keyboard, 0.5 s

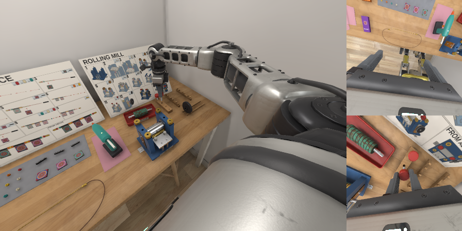R -68 376 535, 0 100 0, 9 0 100, 26. L -353 115 18, 0 100 0, 76 0 64, 110. Base. Head -40 46. Camera 466, 0 72 69, 100 0 0

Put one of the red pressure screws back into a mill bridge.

R> a11 r44 s61 q45 x26
